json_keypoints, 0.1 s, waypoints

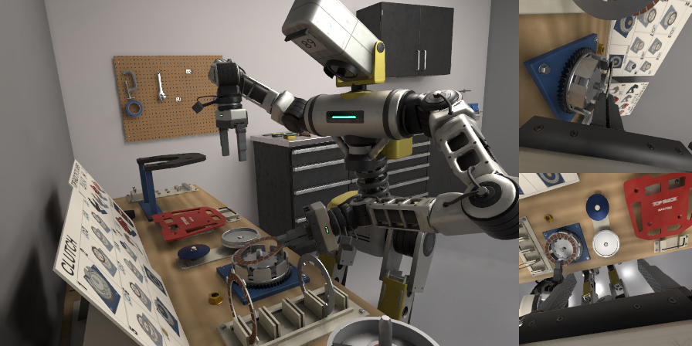R 342 -200 274, 0 0 -100, -25 -97 -1, 110. L 367 -2 82, 77 -58 -27, 22 -16 96, 2. Base. Camera 881 531 416, -64 -74 -22, -75 66 -7
{"right": {"points": [341.9, -200.6, 394.2, 358.7, -137.2, 274.6, 325.8, -262.9, 273.9]}, "left": {"points": [274.5, 67.7, 114.5, 369.0, -3.8, 92.5, 364.2, -0.2, 71.3]}, "base": [0.0, 0.0, 0.000]}

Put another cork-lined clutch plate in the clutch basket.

{"right": {"points": [342.0, -199.7, 395.2, 358.8, -136.2, 275.6, 325.9, -262.0, 274.9]}, "left": {"points": [273.9, 67.5, 100.6, 368.1, -4.0, 77.9, 363.7, -0.6, 58.2]}, "base": [0.2, 0.1, 0.000]}
